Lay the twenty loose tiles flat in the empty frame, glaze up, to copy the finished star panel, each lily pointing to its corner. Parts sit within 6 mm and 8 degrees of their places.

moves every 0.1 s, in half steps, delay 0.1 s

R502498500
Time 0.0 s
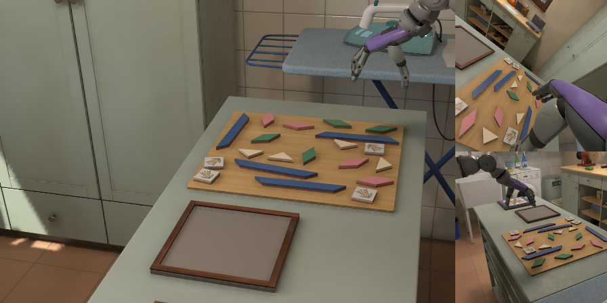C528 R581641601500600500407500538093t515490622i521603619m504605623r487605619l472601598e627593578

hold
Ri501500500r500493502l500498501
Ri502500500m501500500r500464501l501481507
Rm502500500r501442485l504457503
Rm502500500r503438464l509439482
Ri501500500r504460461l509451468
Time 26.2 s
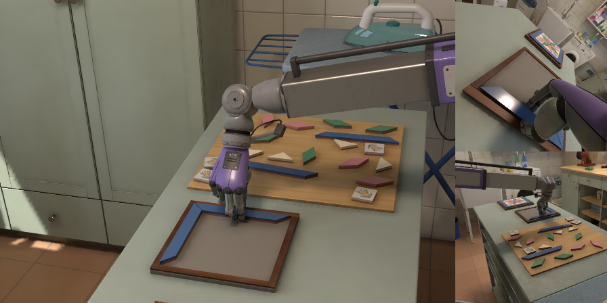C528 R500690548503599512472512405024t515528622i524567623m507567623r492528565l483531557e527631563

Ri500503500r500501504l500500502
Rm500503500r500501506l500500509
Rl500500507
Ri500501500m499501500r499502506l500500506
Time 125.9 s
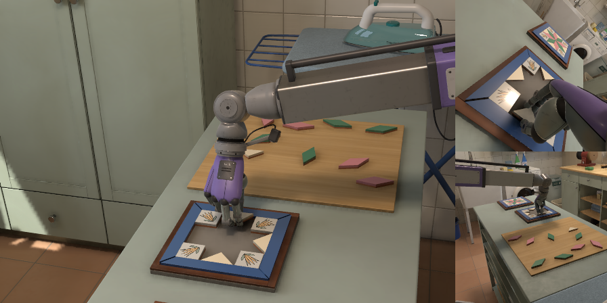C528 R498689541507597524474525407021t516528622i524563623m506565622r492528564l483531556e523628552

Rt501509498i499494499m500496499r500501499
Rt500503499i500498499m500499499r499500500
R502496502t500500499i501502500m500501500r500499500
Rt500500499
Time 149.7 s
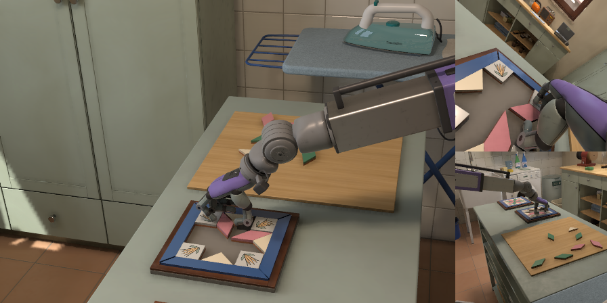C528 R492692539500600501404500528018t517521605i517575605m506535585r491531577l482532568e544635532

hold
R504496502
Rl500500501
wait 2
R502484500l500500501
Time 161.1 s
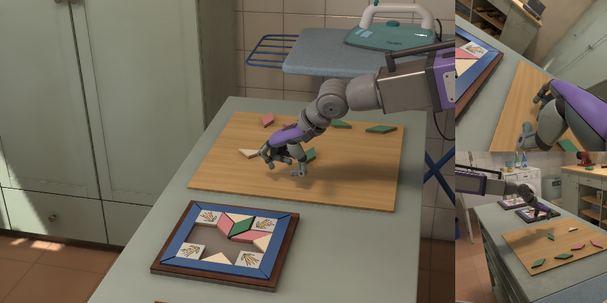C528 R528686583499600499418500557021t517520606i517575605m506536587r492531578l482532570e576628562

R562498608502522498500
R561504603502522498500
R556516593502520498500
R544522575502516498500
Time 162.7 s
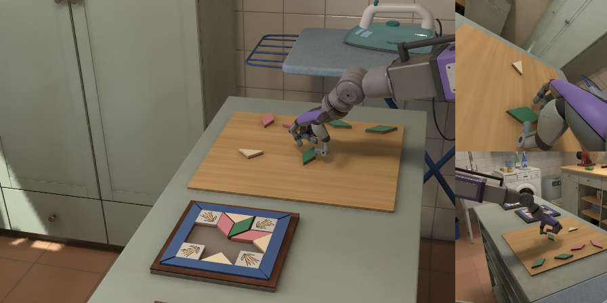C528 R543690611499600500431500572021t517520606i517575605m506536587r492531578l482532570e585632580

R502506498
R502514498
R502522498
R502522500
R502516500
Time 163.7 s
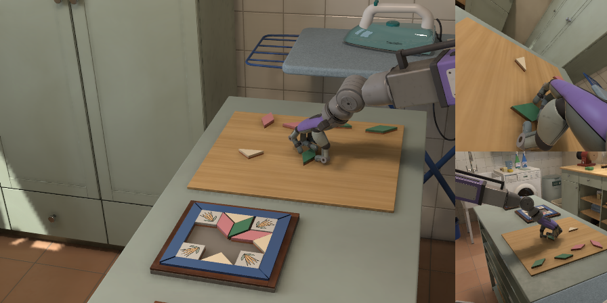C528 R543695610500600500431500572019t517521605i517574605m506536587r492531578l482532570e585636580

Rt501505499i501495500
Ri501495499
Rt500498500i500498499
Rt499501499i500496498m500499496r500499497l501500498
Rm500498496r500499496l501499496
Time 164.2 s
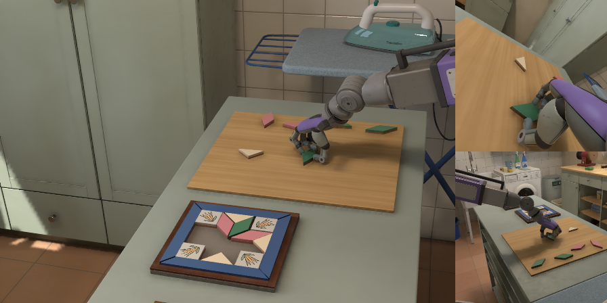C528 R543695610499600500431500572014t517524605i518569605m506536587r492531578l482532570e585636580

Rt500505499i501495499m500498496r500499496
Rm500498496r500499496l501499496
Rt501504499m500498496r500499496l501500496
Rm500499496r500499496l501500496
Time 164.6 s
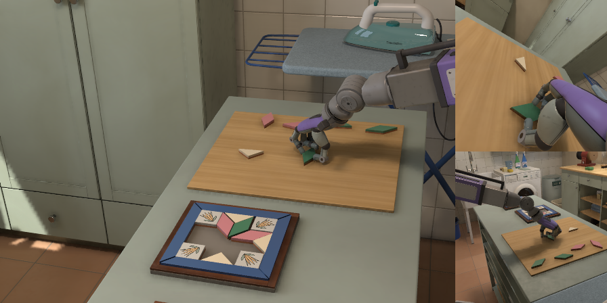C528 R543695610499600500431500572011t517525605i518568605m507534581r492530573l483531565e585636580

Rm500499496r500499496l501500496
Rt500504498m500499496r500499496l501500497
R500492500
R500478500i500495498m500500497r500500497
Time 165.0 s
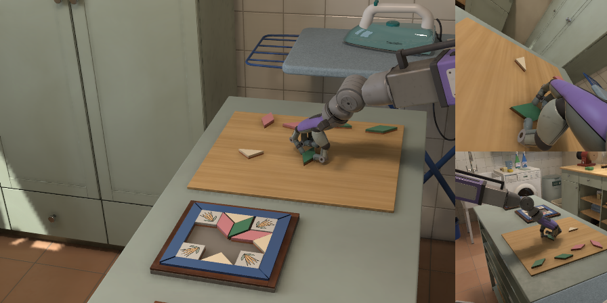C528 R543695610500600500431500572010t517525605i518569606m507532576r492528569l483531560e585636580

R497468494500502498500
R490466483
R478470463500504500500m500500498r500500497
R464476442500506500500
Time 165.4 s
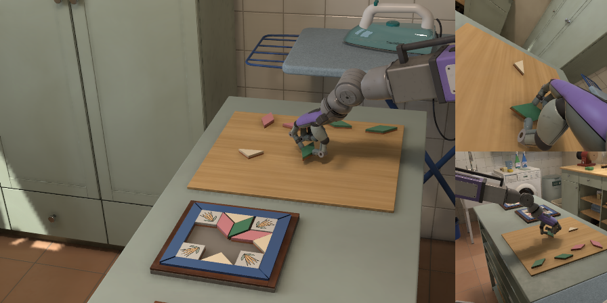C528 R542689608500600500431500573010t517525604i517569605m507533574r492529568l483531559e583630577

R453486420500506500500
R442494405500508500500
R439498400498508502500
R437498398498510502500
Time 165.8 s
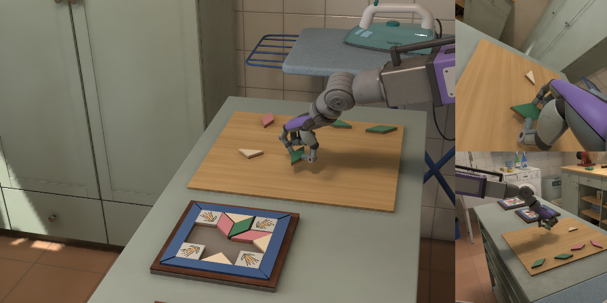C528 R532687592500600500435500576010t517525604i517569605m507533573r492528567l483531559e574629562

R437498398498508502500
R437498400500508500500
R437498398500508500500
R439498399498510500500
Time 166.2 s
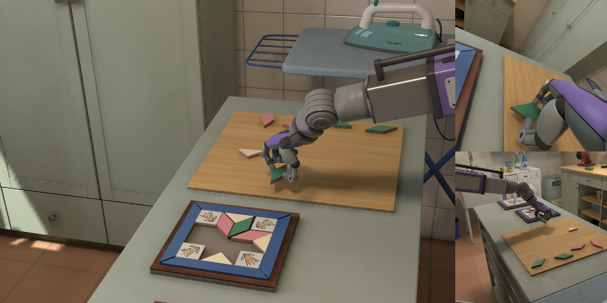C528 R520687572500600500440500580010t517525604i517569605m507533573r492528567l483531559e562630545

R439498399498508500500
R437498398498508500500
R437498400500508502500
R437498400500510502500
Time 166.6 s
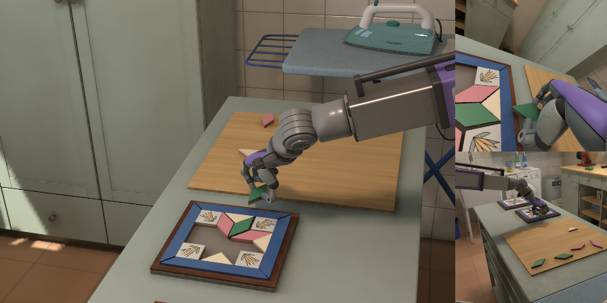C528 R508687552500600500445500584010t517525604i517569605m507533573r492528567l483531559e549630527

R439498399498510502500
R439498400498508500500
R442502405498508500500
R447512416500506500500
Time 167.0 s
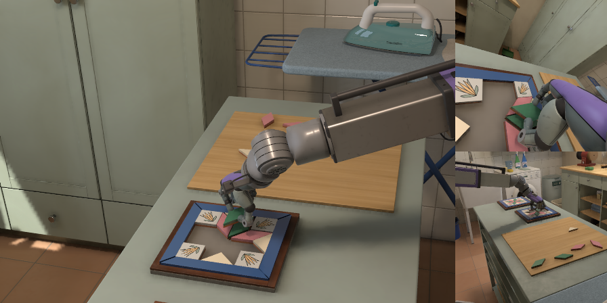C528 R495687531500600500451500587010t517525604i517569605m507533573r492528567l483531559e535631509

R459516431500506500500
R471516450
R485508472498502502500
R493502489
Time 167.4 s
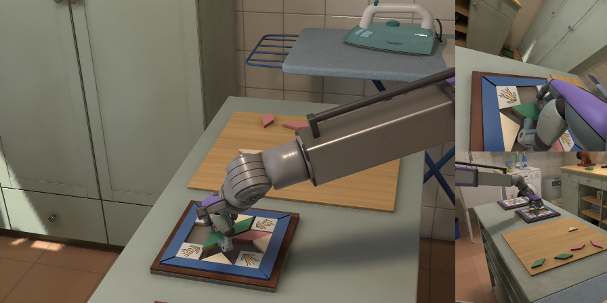C528 R487690519500600500454500589010t517525604i517569605m507533573r492528567l483531559e528634499

R500498498
hold
hold
hold
hold
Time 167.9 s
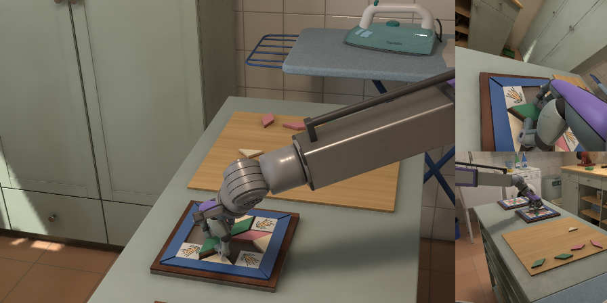C528 R487691518499600500454500589010t517525604i517569605m507533573r492528567l483531559e528634499

hold
R504496502
hold
R502498502
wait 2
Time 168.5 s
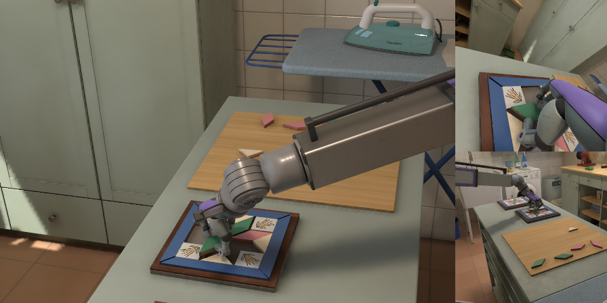C528 R487691518499600500454500589010t517525604i517569605m507533573r492528567l483531559e528634499

R502500500
R504504500500498500500
R504506500
R502506500500498500500
hold
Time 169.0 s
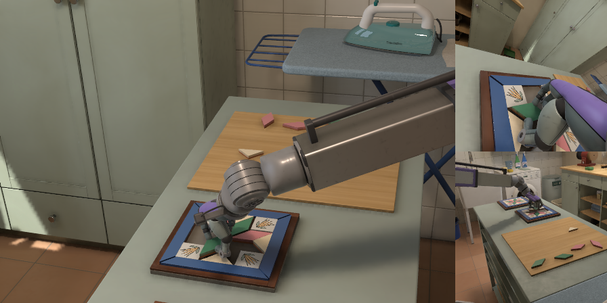C528 R487692518499600500453500588010t517525604i517569605m507533573r492528567l483531559e528635499

R500500498
hold
Rt500502499i501496498
Rt500501500i500499500r500500499l500500501
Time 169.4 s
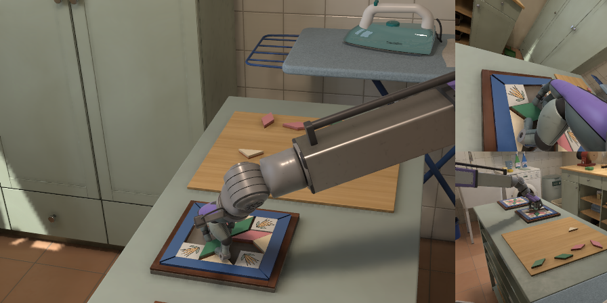C528 R487692517499600500453500588010t517525604i517569605m507533573r492528567l483531559e528636499

R502496502t500499500i500501500r500500501l499500500
Rr499500500l501500500
Rt500499500i500501500r500500499l501500500
R502496500t500499500i500501500r500500499l501500500
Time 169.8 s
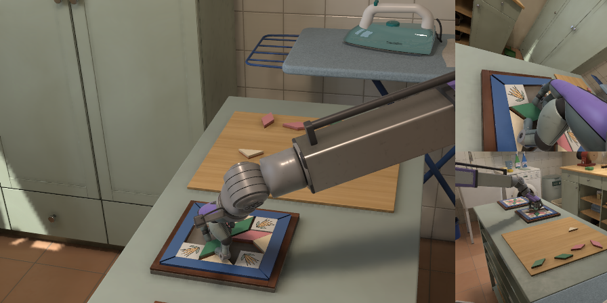C528 R487692518499600500453500588012t517524605i517570606m507533573r492528567l483531559e528635499

Rt499497501i499504500m500500502r500500501l500500502
Rt499497500m500501507r500500503
Rm500502510r500500505l499501509
Rm500503509r499503506
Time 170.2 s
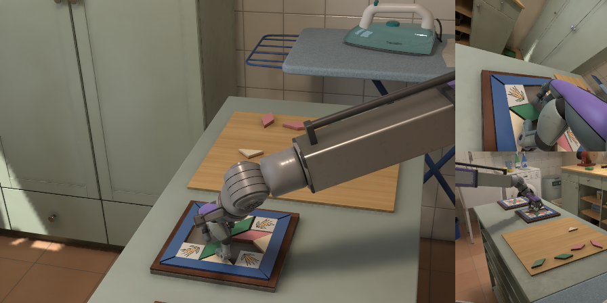C528 R487692517499600500453500588017t517521605i517574606m507533577r492528569l483531560e528635499

Rm500503507r499502506l500500504
Rr499502505l500501502
R502490500m500501503l500501502
R502478500l500501504
